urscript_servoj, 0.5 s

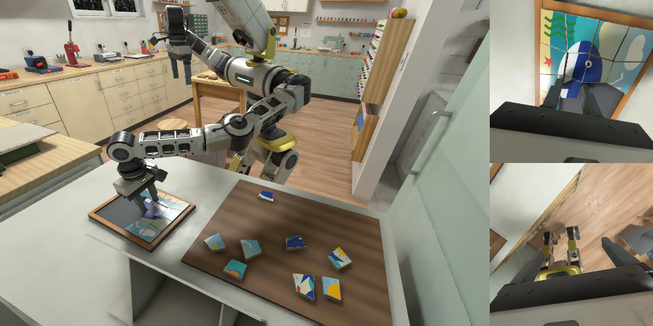R joints 135 49 -98 121 -51 98 -107, 298 -166 296, 0 0 -100, 0 -100 0, 110. L joints 76 12 -67 37 -110 96 136, 587 163 29, -11 -5 -99, 91 39 -12, 35. Torso joints 402. Base. Camera 670 719 510, -53 -65 -55, -79 61 4
servoj([2.3627, 0.8523, -1.7030, 2.1129, -0.8852, 1.7047, -1.8686]) # right
rq_move(0) # right
servoj([1.3220, 0.2087, -1.1625, 0.6534, -1.9125, 1.6737, 2.3678]) # left
rq_move(173) # left
set_torso([0.402])
set_base([0.000, 0.000, 0.0000])

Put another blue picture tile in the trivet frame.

servoj([2.3630, 0.8514, -1.7027, 2.1129, -0.8848, 1.7047, -1.8679]) # right
servoj([1.3408, 0.2710, -1.1572, 0.7840, -1.8884, 1.7362, 2.3208]) # left
set_base([0.000, 0.000, 0.0001])
